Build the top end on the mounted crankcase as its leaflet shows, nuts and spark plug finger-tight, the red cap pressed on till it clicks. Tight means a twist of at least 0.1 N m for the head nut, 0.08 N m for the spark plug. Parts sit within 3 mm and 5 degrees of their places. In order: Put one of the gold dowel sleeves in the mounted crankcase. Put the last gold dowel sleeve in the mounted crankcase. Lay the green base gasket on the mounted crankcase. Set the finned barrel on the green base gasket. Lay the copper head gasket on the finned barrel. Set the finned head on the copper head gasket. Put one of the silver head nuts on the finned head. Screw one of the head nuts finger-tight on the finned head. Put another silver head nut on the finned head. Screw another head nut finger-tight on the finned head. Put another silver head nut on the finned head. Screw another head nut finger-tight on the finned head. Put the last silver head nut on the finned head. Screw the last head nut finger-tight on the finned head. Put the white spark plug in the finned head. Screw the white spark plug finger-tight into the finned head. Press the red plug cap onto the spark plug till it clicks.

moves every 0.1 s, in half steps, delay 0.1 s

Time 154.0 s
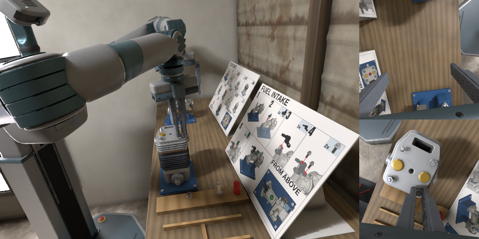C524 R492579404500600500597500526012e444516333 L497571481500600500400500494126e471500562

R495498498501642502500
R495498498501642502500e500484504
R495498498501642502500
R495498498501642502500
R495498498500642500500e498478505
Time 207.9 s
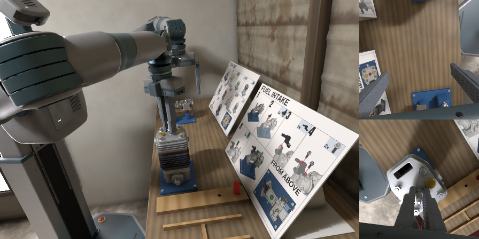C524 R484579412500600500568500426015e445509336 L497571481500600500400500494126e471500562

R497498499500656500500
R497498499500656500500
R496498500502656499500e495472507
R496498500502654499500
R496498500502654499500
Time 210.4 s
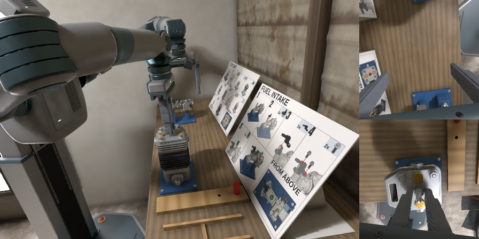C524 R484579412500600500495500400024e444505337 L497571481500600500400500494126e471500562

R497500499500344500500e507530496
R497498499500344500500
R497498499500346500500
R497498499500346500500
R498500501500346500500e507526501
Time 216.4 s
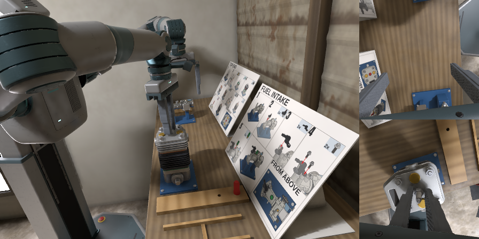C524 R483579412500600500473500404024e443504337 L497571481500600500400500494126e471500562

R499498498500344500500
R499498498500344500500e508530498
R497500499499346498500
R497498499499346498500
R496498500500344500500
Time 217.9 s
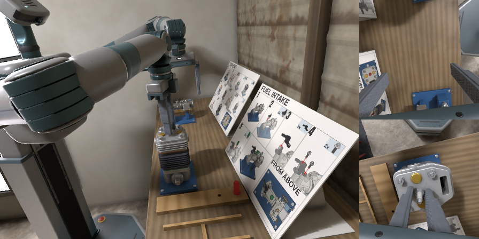C524 R484579412500600500520500598024e447519335 L497571481500600500400500494126e471500562

R497498499500424500500
hold
hold
hold
hold
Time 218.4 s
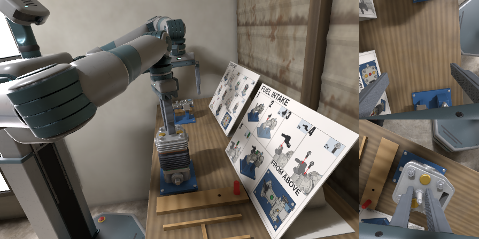C524 R483579412500600500467500594024e447521335 L497571481500600500400500494126e471499562

R498498501500546500476
R498498501500594500500e499486503
R497498499500630500500
R499498498500644500500
R499498498500646500500
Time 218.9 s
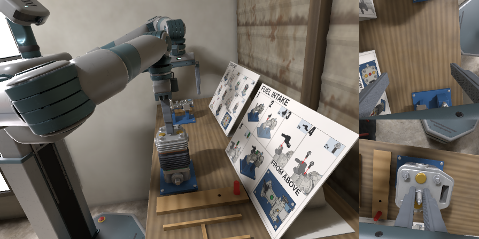C524 R483579412500600500505500600015e447520335 L496571481500600500400500494126e471500562

R499498498500648500500e499484503
R499498498500648500500
R499498498500648500500e496478502
R496498497500650500500
R496498497500652500500
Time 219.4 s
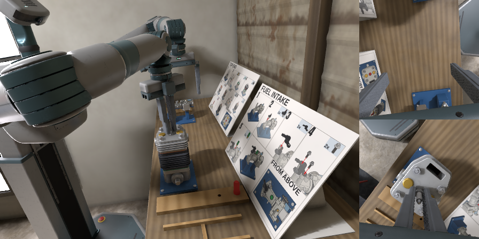C524 R484579412500600500588500547015e446516336 L497571481500600500400500494126e471500562

R496498497500654500500e496478502
R496498497503656501500
R496498497502656499500
R496498497500656500500e495474503
R496498497501656502500
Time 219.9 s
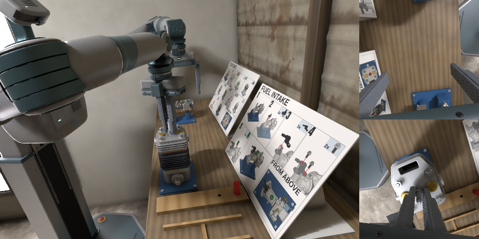C524 R484579412500600500583500445015e445511335 L497571481500600500400500494126e471499562

R496498497501656502500
R496498497501656502500e496474506
R495498498500656500500
R496498500500656500500
R496498500500656500500e496470509
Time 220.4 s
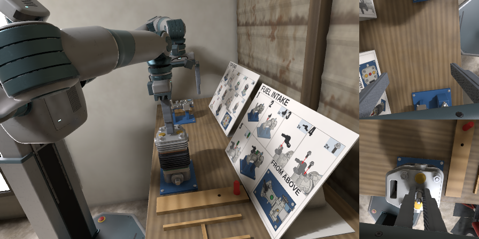C524 R484579412500600500489500401015e444506336 L497571481500600500400500494126e471499562

R496498500501656502500
R496498500501654502500
R496498500501654502500e495468512
R496498500501654502500
R496498500500626500500
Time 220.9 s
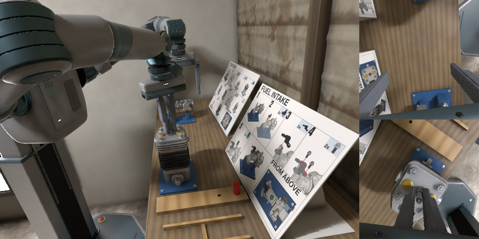C524 R484579412500600500407500463015e442499338 L497571481500600500400500494126e471500562

R496498500500580500500
hold
hold
hold
hold
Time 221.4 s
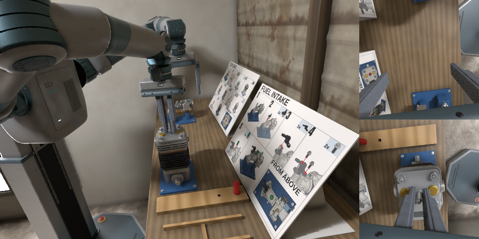C524 R484579412500600499402500519015e441495339 L497571481500600500400500494126e471500562

R497498499500450500514
R497498499500402500509
R497498499500362500500e509534491
R497500499500350500500
R498500501500346500500
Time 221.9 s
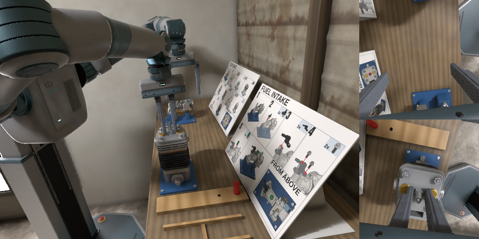C524 R483579412500600500402500479024e442498338 L496571481500600500400500494126e471500562

R498498501500344500500
R499498498499344498500
R497498499499344498500e508534494
R497498499499344498500
R497498499500344500500
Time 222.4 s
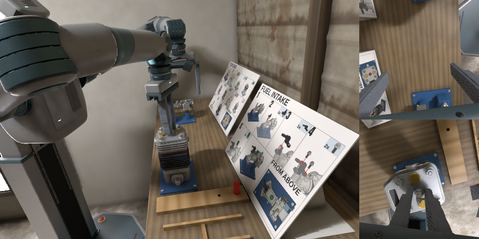C524 R484579412500600500473500404024e444505336 L497571481500600500400500494126e471500562

R497498499500344500500e508530498
R499500498500346500500
R497500499499346498500
R497498499499344498500e506526499
R497498499500344500500
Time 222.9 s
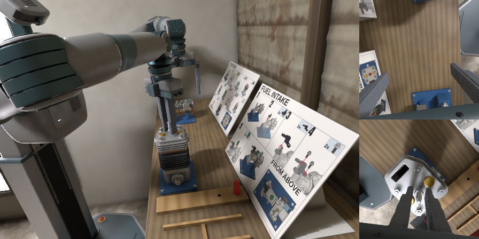C524 R484579412500600500573500431024e445511336 L497571481500600500400500494126e471499562

R498498501500344500500
R497500499500348500500e505522502
R498500501499350498500
R497498499499350498500
R497498499499350498500
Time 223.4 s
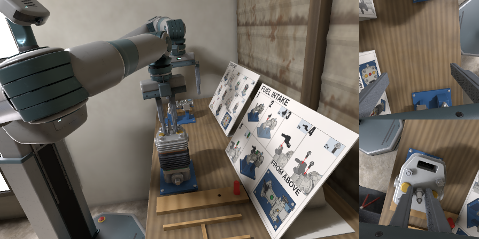C524 R484579412500600500595500532024e446515335 L497572481500600500400500494126e471500562

R497498499498352501500
R497500499498352501500e505518502
R498498501497352499500
R498498501499352498500
R497498499500380500500
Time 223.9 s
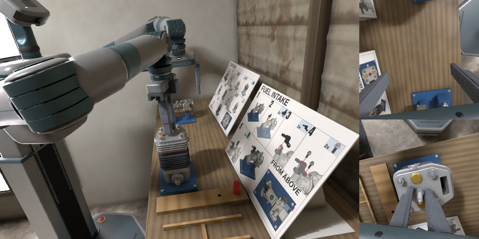C524 R484579412500600500520500598024e446519335 L497571481500600500400500494126e471500562

R497498499500426500500
hold
hold
hold
hold
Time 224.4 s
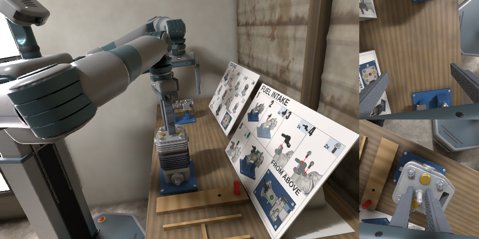C524 R484579412500600500468500595024e447521335 L497571481500600500400500494126e471500562

R497498499500546500476
R497498499500592500500
R497498499500630500500e498484501
R497498499500642500500
R497498499500646500500
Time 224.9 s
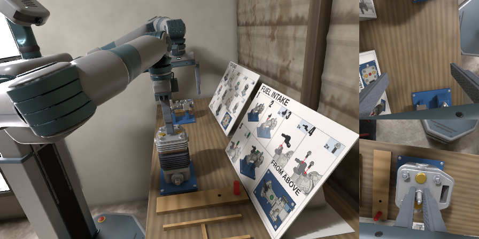C524 R483579412500600500505500600015e447520335 L497571481500600500400500494126e471500562

R497498499500648500500e497484499
R497498499502648499500
R497498499502648499500e496478500
R496498497502650499500
R496498497501652502500
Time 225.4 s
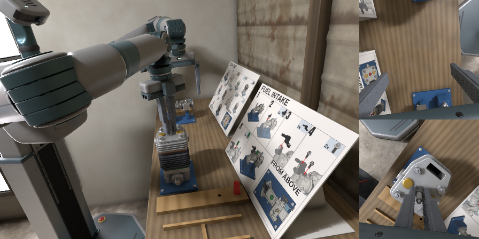C524 R484579412500600500588500547015e446516335 L497571481500600500400500494126e471499562

R496498497501654502500
R496498497501656502500e498478505
R496498497500656500500
R496498497500656500500
R496498497500656500500e496474505
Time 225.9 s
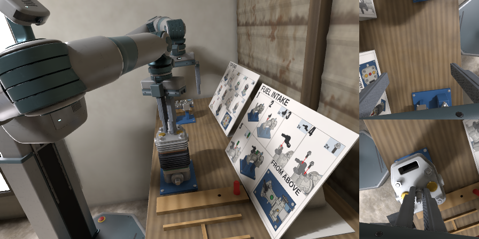C524 R484579412500600500583500445015e445511336 L497571481500600500400500494126e471499562

R496498497500656500500
R496498497500656500500
R497498499501656502500e495470507
R496498500501656502500
R496498500500656500500
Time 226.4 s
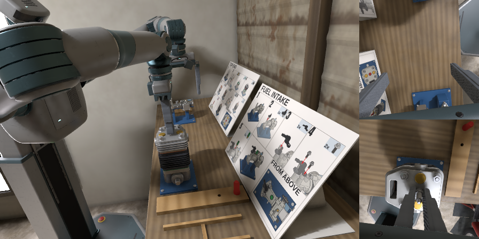C524 R484579412500600500489500401015e444506336 L497571481500600500400500494126e471500562

R496498500500654500500
R496498500500654500500
R496498500500656500500e494468510
R496498500500656500500
R496498500500626500500
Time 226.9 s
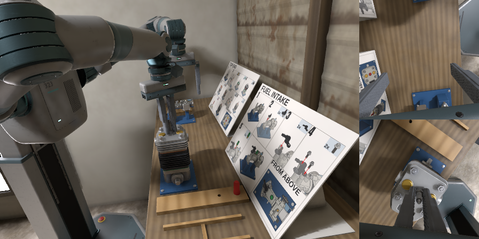C524 R484579412500600500407500463015e442499338 L497571481500600500400500494126e471500562

R497498499500578500500
hold
hold
hold
hold
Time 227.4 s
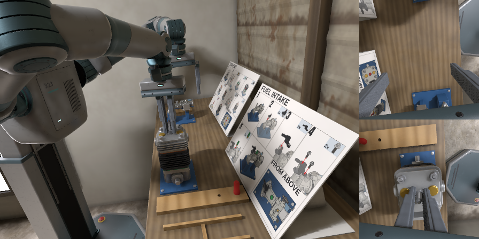C524 R484579412500600499402500518015e442496339 L497571481500600500400500494126e471500562

R497498499500452500514
R497498499500404500509
R497498499500364500500e509532491
R497500499500350500500
R498498501500346500500
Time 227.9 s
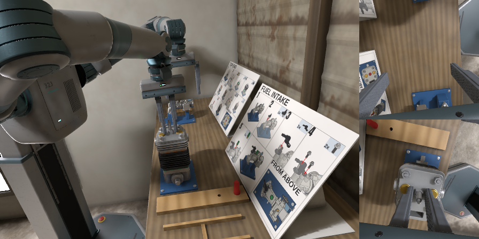C524 R484579412500600500402500479024e442499338 L496571481500600500400500494126e471500562

R498500501500344500500
R497498499499344498500
R497500499499344498500e506530495
R497498499499344498500
R497498499500344500500
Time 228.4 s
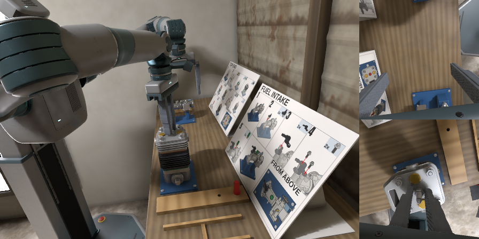C524 R484579412500600500473500404024e444505337 L497571481500600500400500494126e471500562

R497498499500346500500
R497498499500346500500
R497500499500346500500e504526495
R497498499500344500500
R497500499500344500500
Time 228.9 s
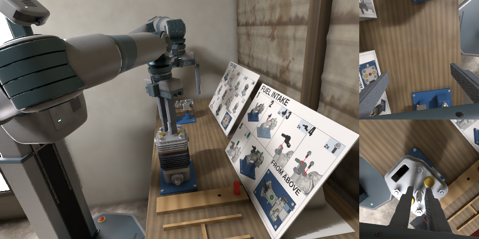C524 R484579412500600500573500431024e445511336 L497571481500600500400500494126e471500562

R498498501499344498500
R497498499499346498500
R497498499499348498500e505520502
R497498499500352500500
R497498499500352500500
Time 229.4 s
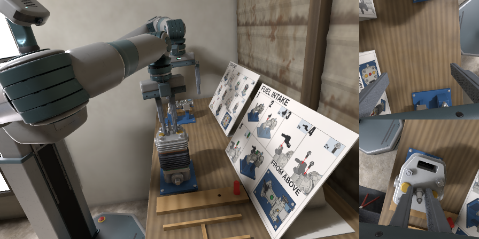C524 R484579412500600500595500532024e446516335 L497571481500600500400500494126e471500562

R498500501500352500500
R497500499497352499500e505518502
R497498499497352499500
R497498499499352498500
R498498501500380500500
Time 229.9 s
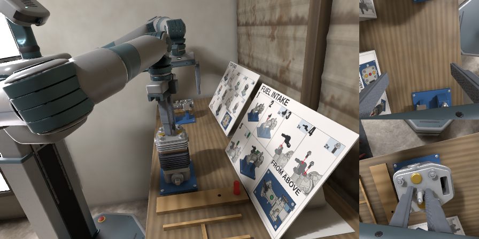C524 R483579412500600500520500598024e446519335 L497571481500600500400500494126e471500562

R497498499500426500500
hold
hold
hold
hold
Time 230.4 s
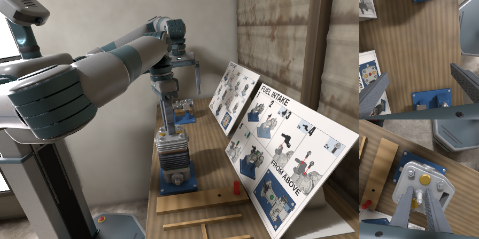C524 R483579412500600500468500595024e447522335 L497571481500600500400500494126e471500562

R498498501500546500476
R498498501500594500500e497486499
R499498498500632500500
R499498498500646500500
R499498498500650500500
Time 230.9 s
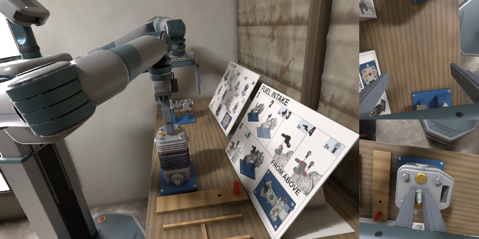C524 R483579412500600500506500600015e447520335 L496571481500600500400500494126e471500562

R499498498500652500500
R499498498500652500500e498482501
R498498496500652500500
R498498496500650500500
R498498496500650500500e496478500
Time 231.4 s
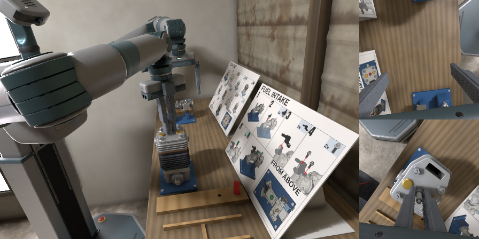C524 R484579412500600500590500544015e446516336 L497571481500600500400500494126e471500562

R496498497500652500500
R496498497500652500500
R496498497500652500500e494474501
R496498497500652500500
R496498497500652500500
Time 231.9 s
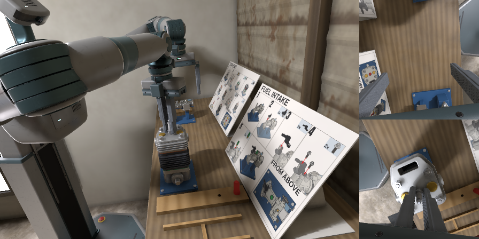C524 R484579412500600500582500443015e445512336 L497572481500600500400500494126e471500562

R496498497500652500500
R495498498500650500500
R495498498500650500500e496474505
R495498498501650502500
R496498500501644502500
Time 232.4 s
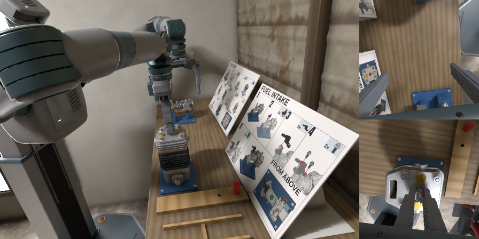C524 R484579412500600500491500400015e444507336 L497571481500600500400500494126e471500562

R496498500501604502500
R496498500500558500500
R496498500500522500500
hold
hold
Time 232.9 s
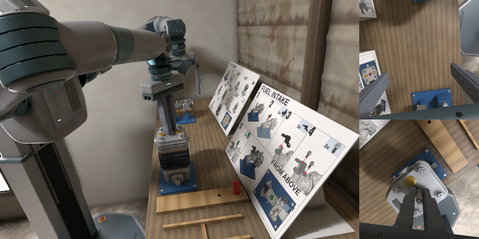C524 R484579412500600500431500428015e443503337 L497571481500600500400500494126e471499562

hold
R496498500500548500500e498488505
R496498500500596500500
R496498500501636502500
R496498500503642501500
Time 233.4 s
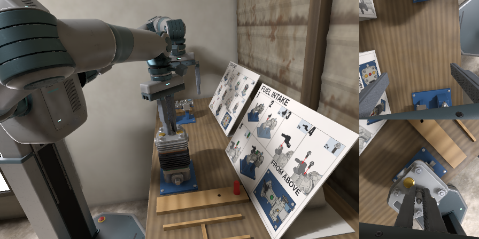C524 R484579412500600500417500444015e443501337 L497571481500600500400500494126e471500562

R496498500502606499500e496476509
R496498502500560500500
R497498499
hold
hold
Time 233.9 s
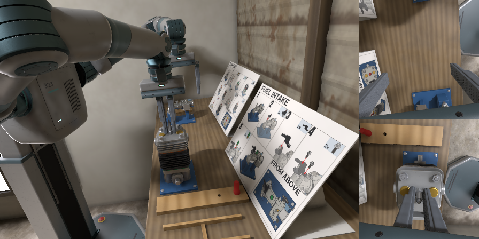C524 R484579412500600500400500505016e442497339 L497571481500600500400500494126e471500562

hold
R497498499500502500515
R497498499500502500514
hold
hold
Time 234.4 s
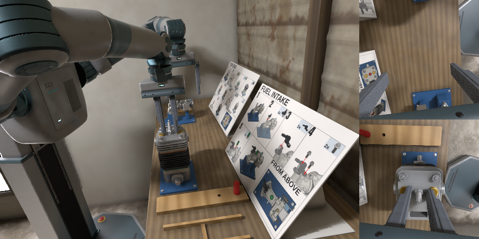C524 R484579412500600500400500506030e442497339 L496571481500600500400500494126e471500562

R497488499
R497466499
R499434498
R501402497
R516402487500494500500
R540432468500484500500
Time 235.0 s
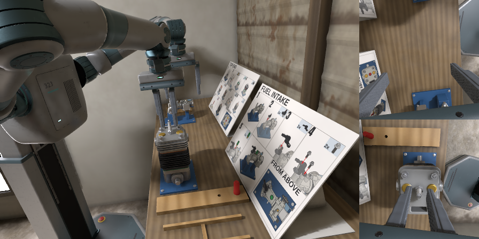C524 R484571411500600500400500507030e440493339 L497571481500600500400500494126e471500562

R566482450500460500500
R588528435500430500500
R596558428500404500500
R593570427499390498500
R589570432499384498500e532602492
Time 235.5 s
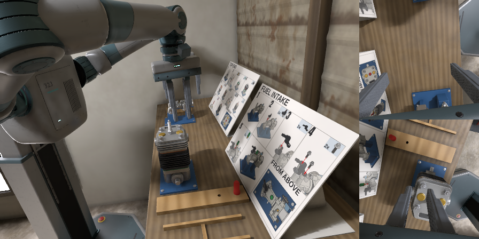C524 R497567403499600500403499474030e441497338 L497571481500600500400500494126e471500562

R584568436498384496500e535614498
R584568436498386496500e535608507
R584576436499388498500e531590516
R585588434499388498500
R577602440499402498500
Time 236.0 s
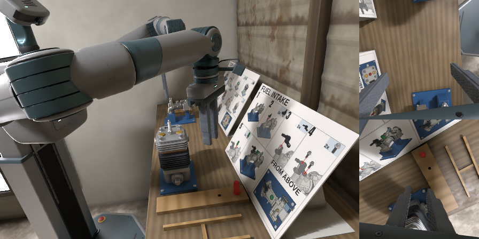C524 R515581390499600500451500413030e448517338 L497571481500600500400500494126e471500562

R563614452498436496500
R543610466498468496500
R524590481
R510560493
hold
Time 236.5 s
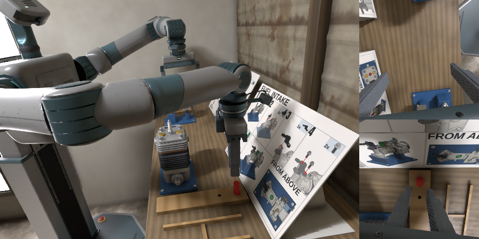C524 R528603381499600500493500400030e452530342 L497571481500600500400500494126e471500562

R498512501
hold
hold
hold
R500506500
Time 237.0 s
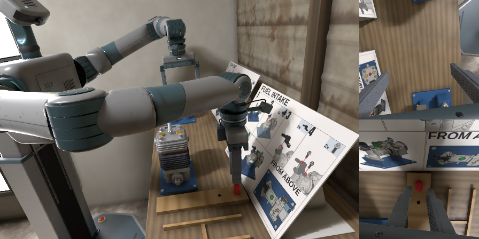C524 R528607381500600500493500400030e452533342 L497571481500600500400500494126e471500562

R503516501
R503536501
R503550501
R500552500
R498544501
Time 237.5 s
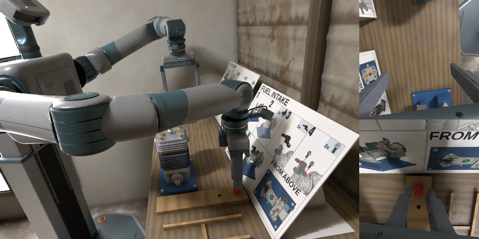C524 R529613381500600500493500400030e453535343 L497571481500600500400500494126e471500562

R497526499
hold
hold
hold
hold
R498500501502500499470
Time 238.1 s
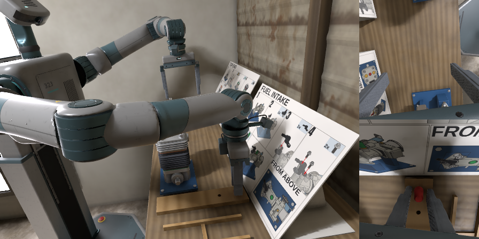C524 R529617381500600500493500400030e453539343 L496571481500600500400500494126e471500562

hold
hold
R496494500
R496474500
R495446503
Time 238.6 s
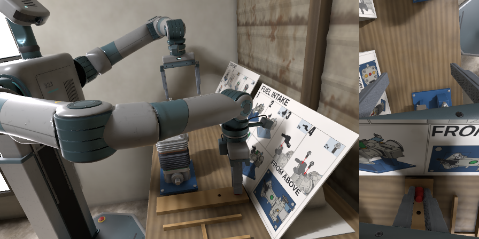C524 R529617381500600500493500400018e452539343 L497571481500600500400500494126e471500562

R483406511
R465376525
R441364542
R418368556
R401380569
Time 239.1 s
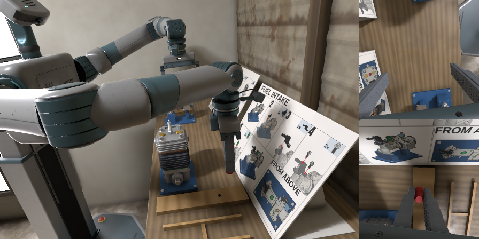C524 R523597385501600500493500400018e450529339 L497571481500600500400500494126e471500562

R392390574e481434485
R387394578e481434489
R386396579e486434498
R385398577e486434503
R386400577e489436510
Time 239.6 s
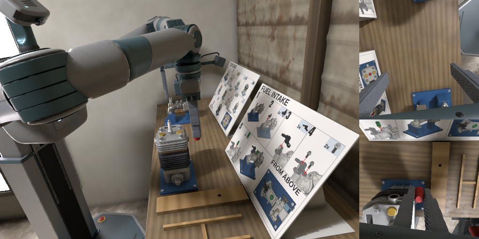C524 R502575400501600500493500400018e446515335 L497571481500600500400500494126e471500562

R401412569
R415430557
R441468539
R464498523
R483514511
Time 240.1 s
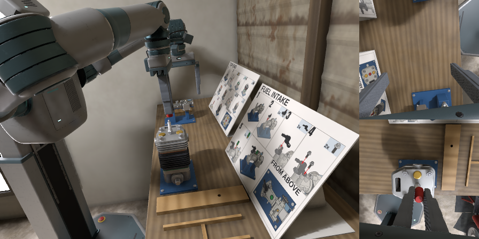C524 R485562411501600500493500400018e443504337 L496571481500600500400500494126e471500562

hold
hold
hold
hold
R499504498500498500500
